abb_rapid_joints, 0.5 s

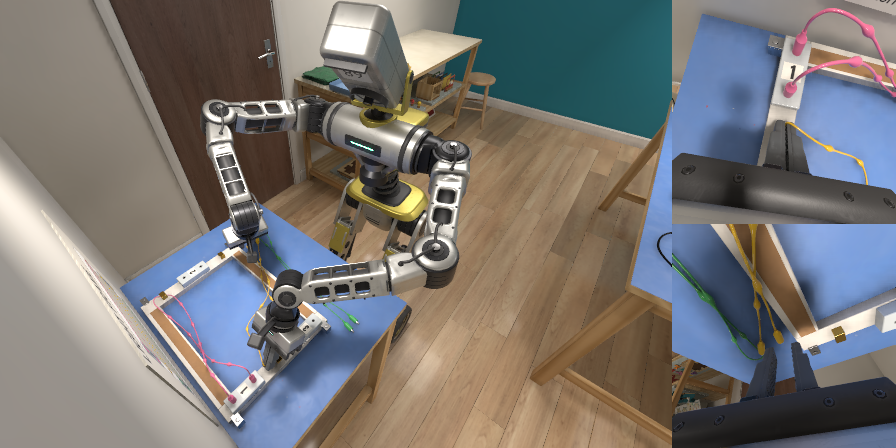R joints 105 23 -122 94 -81 91 -6, 426 -189 58, -14 -44 -89, 95 -32 1, 20. L joints 82 23 -93 72 -117 65 53, 623 114 36, 45 -2 -89, -5 -100 -1, 1. Torso joints 372. Base. Camera 736 403 741, -55 -44 -71, -62 79 -1
T_ROB_R: MoveAbsJ [104.5,23.2,-121.6,93.8,-80.6,91.3,-6.4], vmax, fine, tool0;
T_ROB_R: g_MoveTo 20.0;
T_ROB_L: MoveAbsJ [81.9,23.2,-92.9,72.0,-116.9,64.6,52.6], vmax, fine, tool0;
T_ROB_L: g_MoveTo 0.8;
Set_torso [371.5];
Set_base [0.0,0.0,0.0];

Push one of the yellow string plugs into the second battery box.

T_ROB_R: MoveAbsJ [102.7,29.5,-122.2,100.0,-84.8,84.5,-6.3], vmax, fine, tool0;
T_ROB_L: g_MoveTo 0.4;
Set_base [0.2,0.0,0.0];
